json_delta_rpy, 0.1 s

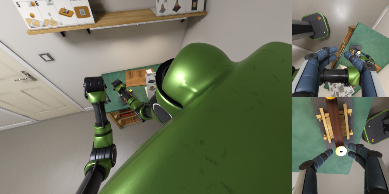R 621 -358 963, -7 3 -100, -91 40 7, 37, tips 0 -28 146, 12 27 146, -12 27 146. L 499 -176 1243, -1 0 -100, 94 -33 -1, 16, tips 0 17 146, 12 -16 146, -12 -16 147. Base. Head -54 57. Camera 76 -58 1814, 32 -43 -84, -81 -59 0

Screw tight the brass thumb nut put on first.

{"right": {"grip": 0.29, "thumb": {"thumb_x": 0.0, "thumb_y": 2.0, "thumb_z": 0.0}, "index": {"index_x": 0.0, "index_y": -2.5, "index_z": 0.1}, "middle": {"middle_x": 0.0, "middle_y": -1.4, "middle_z": 0.1}}, "left": {"grip": 0.14}}
